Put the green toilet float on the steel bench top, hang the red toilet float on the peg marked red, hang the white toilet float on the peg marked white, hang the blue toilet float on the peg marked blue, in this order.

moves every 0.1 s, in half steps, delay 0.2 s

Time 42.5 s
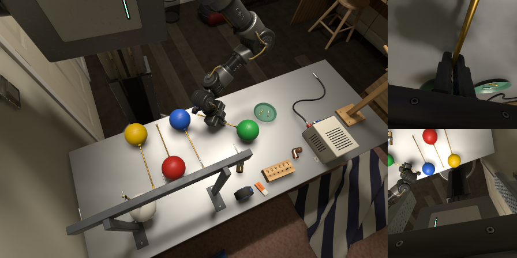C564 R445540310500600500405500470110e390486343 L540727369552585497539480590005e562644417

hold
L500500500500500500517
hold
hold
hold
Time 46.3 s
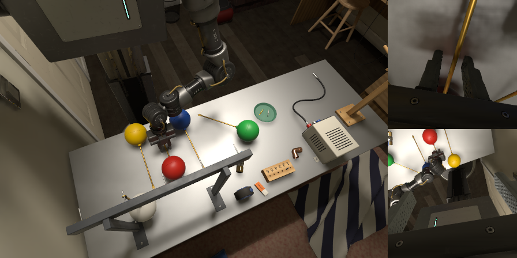C564 R445540310500600500405500470110e390486343 L472728335512596473592500540028e527664397

L500500500500500500472
hold
L500500500
hold
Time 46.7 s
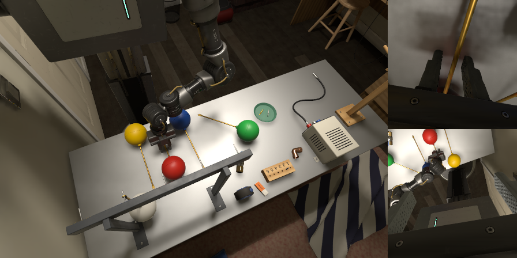C564 R445540310500600500405500470110e390486343 L473728335512596473592500540028e527664397

hold
hold
hold
L500494500
L500486500
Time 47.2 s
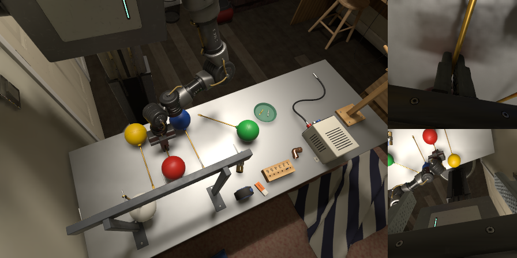C564 R445540310500600500405500470110e390486343 L473728335511596473592500540005e527665398

L500476500
L500464500
L500452500
L500444500e507498493
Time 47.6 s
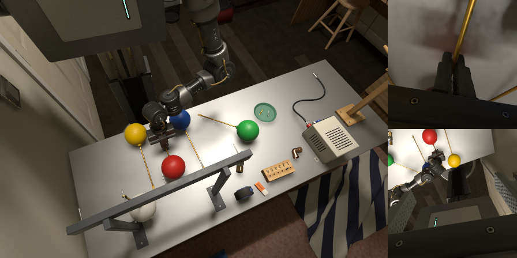C564 R445540310500600500405500470110e390486343 L473724335511596473592500540005e527664398

L500448500e506498490
L500458500e504498490
L500470500e501498494
L500480500e500498496
